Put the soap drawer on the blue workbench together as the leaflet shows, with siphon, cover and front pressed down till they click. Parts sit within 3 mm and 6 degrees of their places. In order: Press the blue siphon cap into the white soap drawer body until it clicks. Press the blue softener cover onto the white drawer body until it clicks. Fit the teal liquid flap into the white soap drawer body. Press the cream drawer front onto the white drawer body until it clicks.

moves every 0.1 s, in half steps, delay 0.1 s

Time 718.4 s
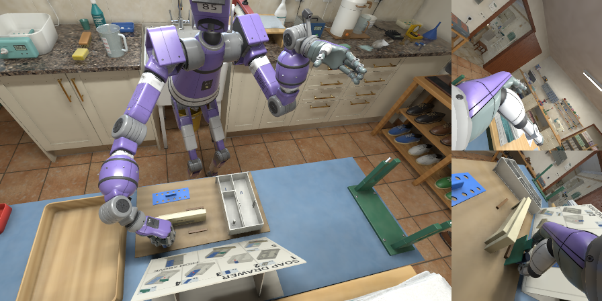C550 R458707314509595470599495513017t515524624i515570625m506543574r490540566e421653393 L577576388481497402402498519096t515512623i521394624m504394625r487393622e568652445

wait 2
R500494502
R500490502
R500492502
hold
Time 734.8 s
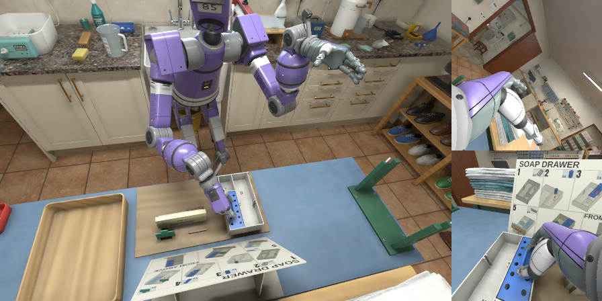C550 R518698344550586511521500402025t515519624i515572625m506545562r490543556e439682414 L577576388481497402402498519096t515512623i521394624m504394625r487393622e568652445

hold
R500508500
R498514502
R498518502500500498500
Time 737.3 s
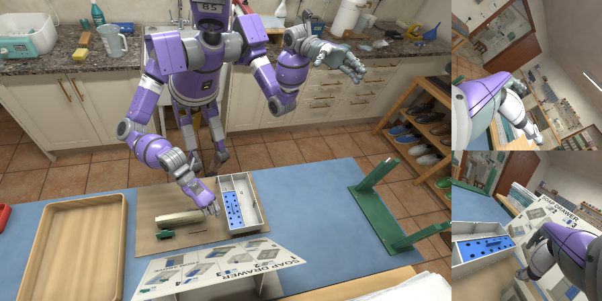C550 R495688336523595479571469437034t515513625i516580626m506543574r490541565e413669409 L577576388481497402402498519096t515512623i521394624m504394625r487393622e568652445

R431508479459460526500
R429508477459460526500
R429508477459460524500
R427508477459460526500
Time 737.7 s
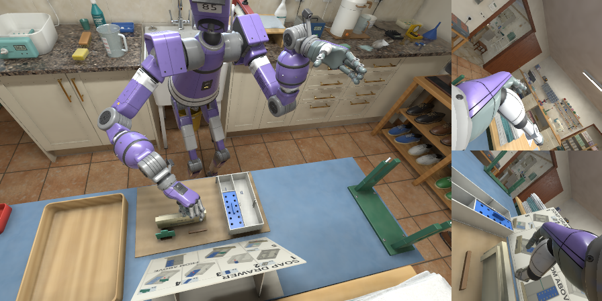C550 R480689330516588456591470472033t515513625i516580626m506543574r490541566e399659410 L577576388481497402402498519096t515512623i521394624m504394625r487393622e568652445

R429510479459460526500
R435508478461462523500
R443508482467466521500
R455506486473474517500
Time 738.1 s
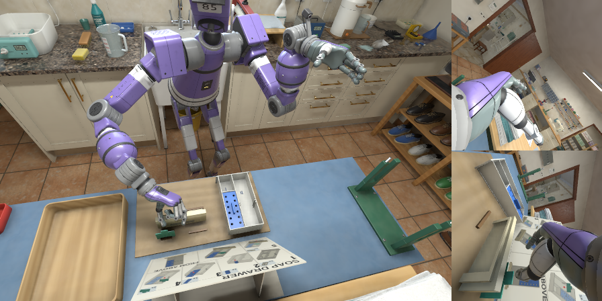C550 R465690325517575436598483507033t515513625i516580626m506543574r490541566e393654413 L577576388481497402402498519096t515512623i521394624m504394625r487393622e568652445

R472504491482482511500
R486502495
R496502498498498502500
R500500500
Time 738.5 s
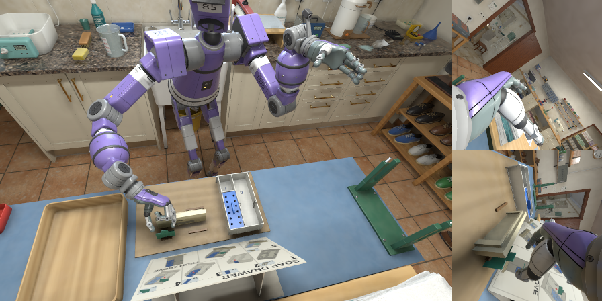C550 R458691322521567429597494523033t515513625i516580626m506543574r490541566e392655414 L577576388481497402402498519096t515512623i521394624m504394625r487393622e568652445

hold
hold
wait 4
R502518500
R502534500
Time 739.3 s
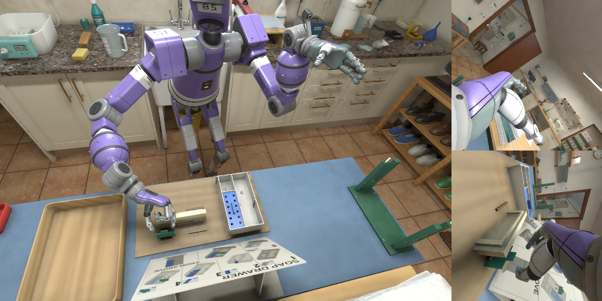C550 R458691322521567429597494523033t515513625i516580626m506543574r490541566e392655414 L577576388481497402402498519096t515512623i521394624m504394625r487393622e568652445

R502538500
R500528500
R500518502
hold
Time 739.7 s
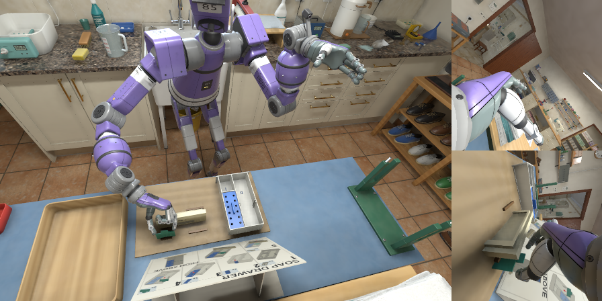C550 R458698322521567429597494523033t515513625i516580626m506543574r490541566e394659415 L577576388481497402402498519096t515512623i521394624m504394625r487393622e568652445

hold
R500500500
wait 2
Rt500505500i500495500
hold
Rt500505500i500495500
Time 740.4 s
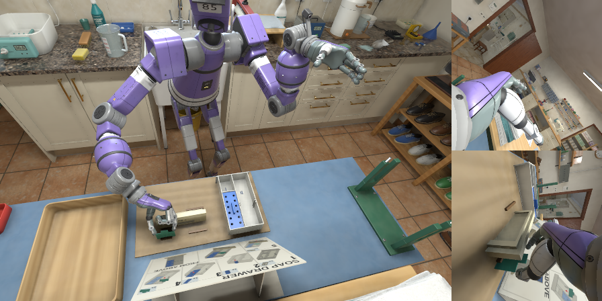C550 R458699322521567429597494523030t515515625i516578626m506543574r490541566e394659415 L577576388481497402402498519096t515512623i521394624m504394625r487393622e568652445

Rt500504500i500494500
Rt499504500i499494500
Rt499504500i499494500
Rt500504500i500493500
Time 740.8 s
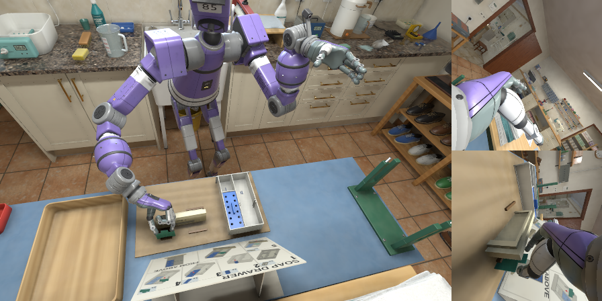C550 R458698322521567429597494523022t515520625i515571626m506543574r490541566e394659415 L577576388481497402402498519096t515512623i521394624m504394625r487393622e568652445

Rt500505500i500493500
Rt500505500i500493500
Rt500505500i500493500
Rt500505500i501493500
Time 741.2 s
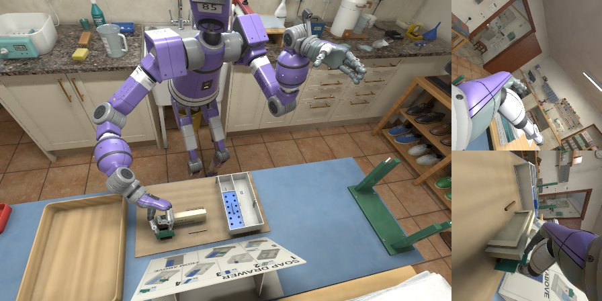C550 R458698322521567429597494523013t515525625i515563626m506543574r490541566e394659415 L577576388481497402402498519096t515512623i521394624m504394625r487393622e568652445

Rt500502499i500496499
Rt500507498i501492497m500500499r500500499
Rt501512497i502489496m500500497r500500497
hold
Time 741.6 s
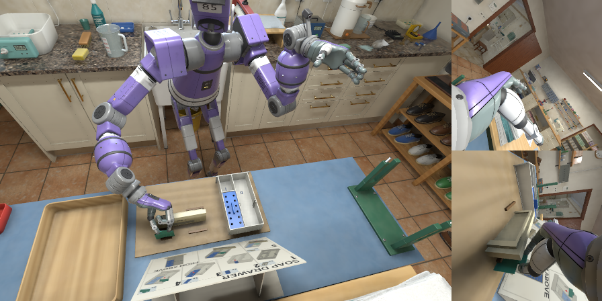C550 R458698322521567429597494523011t515526624i515560626m506543574r490541565e394659415 L577576388481497402402498519096t515512623i521394624m504394625r487393622e568652445

Rm500500497r500500497
Rm500500497r500500497
Rm500500497
Rm500500497r500500497
Rr500498499
hold
Rr500498500
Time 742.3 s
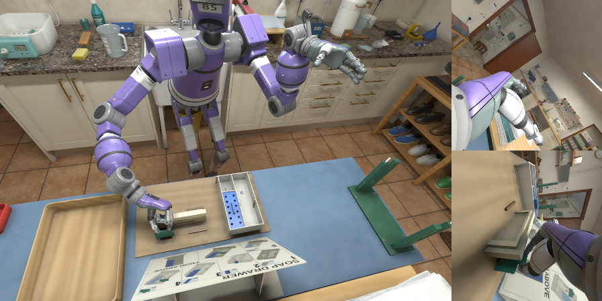C550 R458698322521567429597494523011t515526625i516560626m506544568r490541560e394659415 L577576388481497402402498519096t515512623i521394624m504394625r487393622e568652445

hold
Rr500499500
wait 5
R502478500
R504454502
R510426504
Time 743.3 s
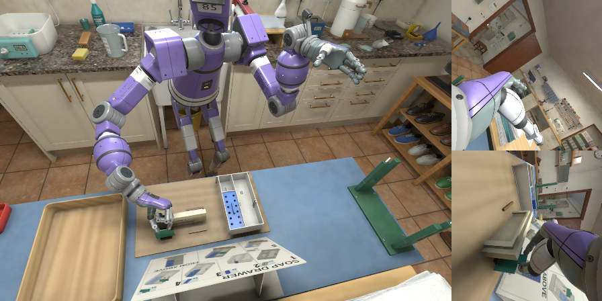C550 R458695322521567429597494523011t515526625i516560626m506544568r490538560e394658415 L577576388481497402402498519096t515512623i521394624m504394625r487393622e568652445

R524410509
R559428524
R593456539
R612480546
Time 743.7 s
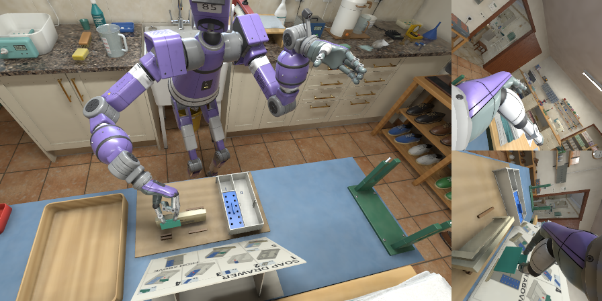C550 R468680326521567429597494523011t515526625i516560626m506544568r490538560e391650412 L577576388481497402402498519096t515512623i521394624m504394625r487393622e568652445

R616492548500500500500
R616496548
R618496550
R618494550
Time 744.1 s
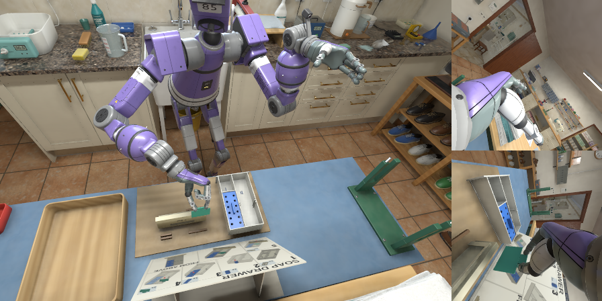C550 R493678337520567429597495523011t515526625i516560626m506544568r490538560e400656407 L577576388482497402402498519096t515512623i521394624m504394625r487393622e568652445

R616496548
R618496548
R614498548
R604502544
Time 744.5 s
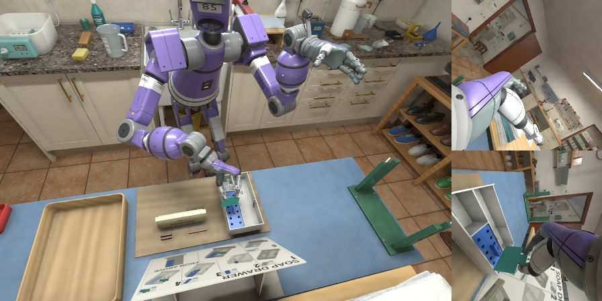C550 R518677347520567429597495523011t515526625i516560626m506544568r490538560e419666403 L577576388482497402402498518096t515512623i521394624m504394625r487393622e568652445

R585510537
R551524522
R518534509
R502526502
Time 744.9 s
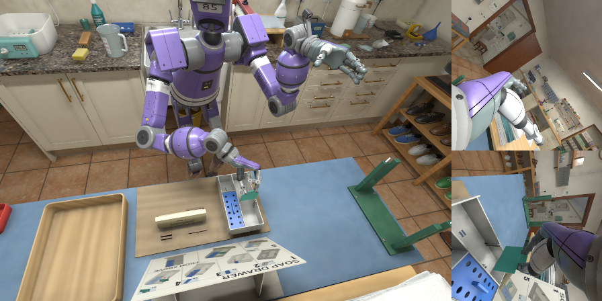C550 R534680354520567429597495522011t515526625i516560626m506544568r490538560e435672402 L577576388482497402402498519096t515512623i521394624m504394625r487393622e568652445

hold
hold
hold
hold
hold
